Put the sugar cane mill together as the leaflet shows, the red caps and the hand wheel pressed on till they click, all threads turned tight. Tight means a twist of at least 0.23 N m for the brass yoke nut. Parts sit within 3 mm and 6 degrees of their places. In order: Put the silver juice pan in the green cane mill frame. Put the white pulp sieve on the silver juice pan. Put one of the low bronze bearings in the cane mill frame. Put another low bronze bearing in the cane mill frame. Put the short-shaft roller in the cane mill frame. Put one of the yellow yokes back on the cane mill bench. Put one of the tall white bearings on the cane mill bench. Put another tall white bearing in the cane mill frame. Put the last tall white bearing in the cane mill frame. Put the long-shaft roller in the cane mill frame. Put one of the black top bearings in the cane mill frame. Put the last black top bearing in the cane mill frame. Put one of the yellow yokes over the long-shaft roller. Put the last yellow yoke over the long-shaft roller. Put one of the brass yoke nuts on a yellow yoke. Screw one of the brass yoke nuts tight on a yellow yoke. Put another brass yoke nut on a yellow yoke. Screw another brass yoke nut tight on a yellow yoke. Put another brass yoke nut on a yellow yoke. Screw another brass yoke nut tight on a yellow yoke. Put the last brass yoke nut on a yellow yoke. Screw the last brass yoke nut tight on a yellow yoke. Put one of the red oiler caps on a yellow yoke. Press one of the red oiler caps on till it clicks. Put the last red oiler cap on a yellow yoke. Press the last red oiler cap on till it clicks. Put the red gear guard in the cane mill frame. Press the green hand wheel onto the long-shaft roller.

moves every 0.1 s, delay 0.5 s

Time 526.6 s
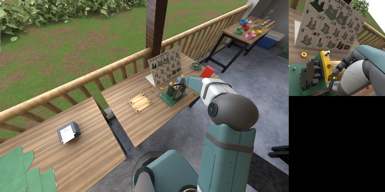C557 R568664376500600499515501599008t515530624i516563625m507544564e558561275 E560557

hold
hold
hold
hold
Rt503522492i503479491
R502500499t501500500i500499500
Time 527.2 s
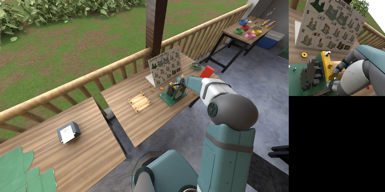C557 R568664376500600500514500599007t516531623i516562625m507545564e557561276 E560557

Rt500498500i500502500
R502500499t500496500i501504500
Rt500491500i501509500m500500502
Rt500490500i500510500m500499506
Rt499494500i499507500m500500506
Ri499502500m500500506
Rt499501501m500500505
Rt500501501m500499504
hold
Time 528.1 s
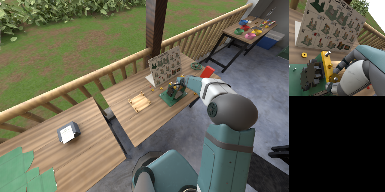C557 R568664376500600499515501599014t516526624i516567625m507545564e557561276 E560557

hold
R501499500500498498500
R503499500500494496500
R503499499500492494500
R501500499500490493500
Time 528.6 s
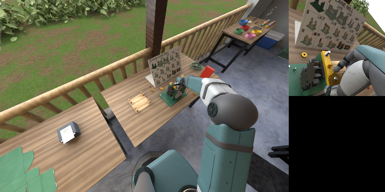C557 R568664376500600499515501599023t515520624i515573625m507543573e557561276 E560557

R499500500500492494500
hold
R500500500
hold
hold
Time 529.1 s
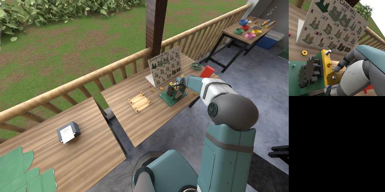C557 R569664376505600499507500600022t515521625i515573625m507543574e557561275 E560557

Rt500505500i500496501
hold
Rt500505500i500495500
Rt500505500i500493500
Rt500505500i500493500
Rt500505500i500494500
Rt500508498i501491497
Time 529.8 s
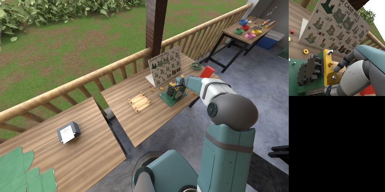C557 R569664376510599500500500600021t515521625i515572625m507543574e557561275 E560557

Rt502525491i504475490m500500498
Rt505540481i508462480m500500497
Rt506543477i509459476m500500497
Rt506543478i509458476m500500497
Rm500500497
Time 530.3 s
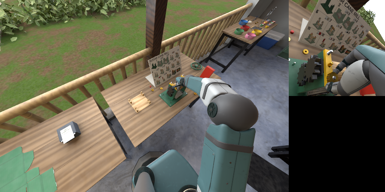C557 R569664376510599500500500600011t515528625i515565626m507543574e557561275 E560557

R499499500500502501500m500500497
R500499500500506504500m500500497
R500499500500509506500
R500499500500510507500m500500497
R500499500501508506500
hold
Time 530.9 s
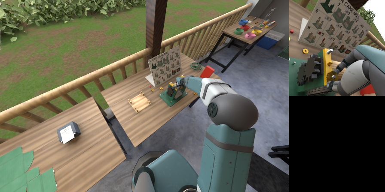C557 R569665376510599500501500600008t515531624i515564625m507543570e557561275 E560557

Rt511541478m500501498
hold
hold
Rt506523492i504477491
Rt499500500i500499500m500499501
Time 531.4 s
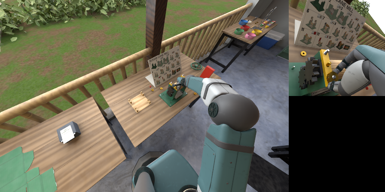C557 R569665376501600500514500599007t511531624i515564625m507543565e558561275 E560557

Rt500498500i500502500
Rt500496500i500504500
Rt502490500i500509500m500500503
Rt504490500i500510500m500500506
Rt504493500i500505500m500500506
Rt503499500i500500499m499500506
Ri500498500m499500504
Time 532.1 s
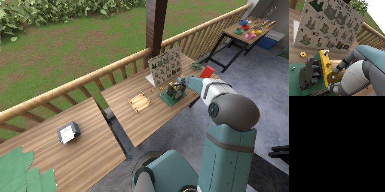C557 R569664376500600500515500599011t510528624i515566626m507543564e558561275 E560557

Rm500500503
hold
hold
R501494500
R501483500
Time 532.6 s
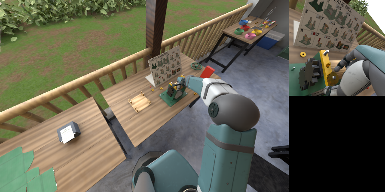C557 R569664376500600500515500599024t515520624i515573625m506543572e558561275 E560557

R508481500500501500500
R522491500500504500500
R535507500499506500500
R543520499499507500500
R547525498500508500500
R548527496500508500500
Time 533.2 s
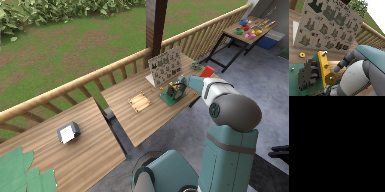C557 R569663376500600500515500599023t515520624i515573626m507543574e558560274 E560557

R548527495501508500500
R548527493501507499500
R548526491500507499500
R548526490500508500500
R548527489500508500500
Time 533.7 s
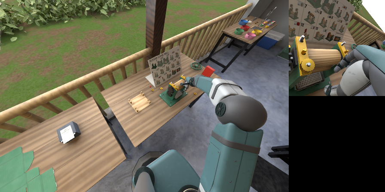C557 R587665376500600499526501597023t515520624i515573626m507543574e565564276 E560557

R547526488500507499500
R546525487501507499500
R544524486501507500500
R538521487500506500500
R528516489500504500500
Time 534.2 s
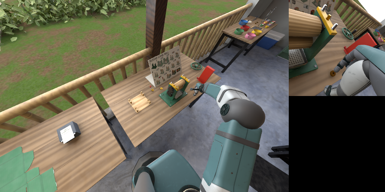C557 R612680372500600499539501592023t515520624i515573626m507543574e577575279 E560557

R517509493500503500500
R508503496
hold
hold
hold
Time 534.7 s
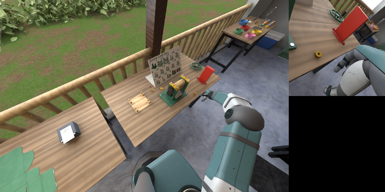C557 R635693366500600499551501586023t515520624i515573626m507543574e589587279 E560557

R500500500 B504500505
B517500518
B532501533
R501502502 B540502543
B537501540
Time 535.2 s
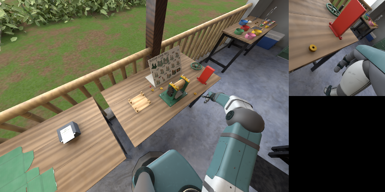C557 R640696364500600499553501585023t515520624i515573626m507543574e591589278 E560557

B525501526
hold
R500498498
hold
R500500500
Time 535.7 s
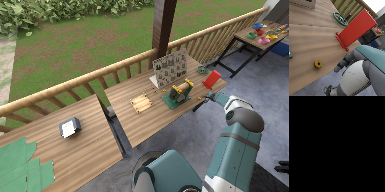C557 R639696364499600499553501585023t515520624i515573626m507543574e589589276 E560557

hold
hold
hold
hold
R501507505
